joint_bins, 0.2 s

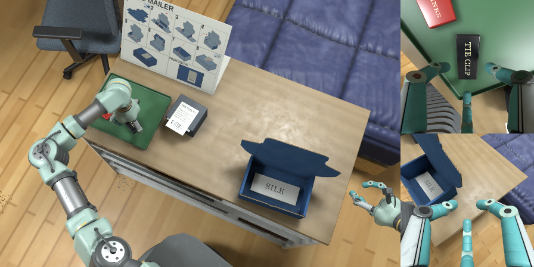R joints 82 46 -69 65 -90 84 -138, 653 -247 923, 28 67 -69, 67 -65 -36, 40, tips 0 -28 147, 24 14 147, -24 14 147. L joints 58 77 -56 91 120 -113 -114, 423 539 795, 0 0 -100, 95 30 0, 71, tips 0 44 146, 38 -21 147, -37 -22 147. Torso joints 244. Base. Camera 186 29 2052, 27 21 -94, 61 -79 0

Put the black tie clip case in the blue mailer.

128 128 128 128 128 128 128 71 128 128 128 128 128 128 128 128 128 128 128 128 128 128 128 128 128 128 128 128 128 128 128 128 128 128 128 128 128 128
